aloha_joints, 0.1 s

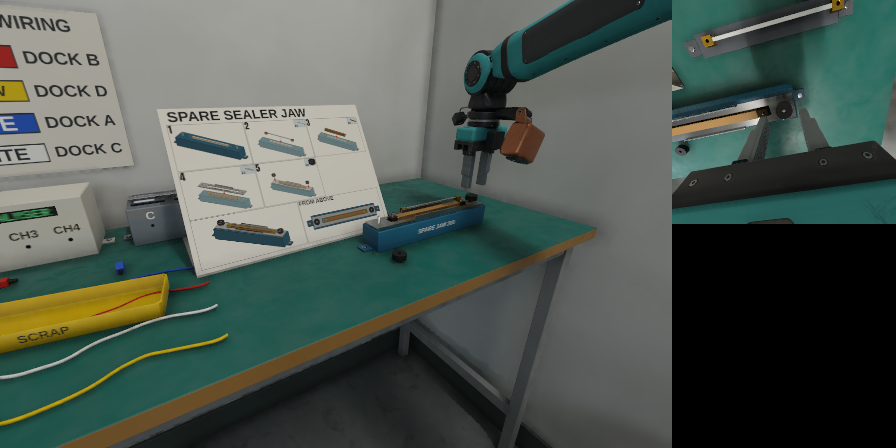R joints 21 1 105 0 74 165, 617 -208 99, 0 0 -100, -10 -99 0, 42. Camera 230 461 278, 76 -54 -37, -58 -81 -1
[0.359, 0.011, 1.841, 0.002, 1.285, 2.885, 0.38]

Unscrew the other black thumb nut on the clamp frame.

[0.358, 0.015, 1.851, 0.002, 1.272, 2.885, 0.38]
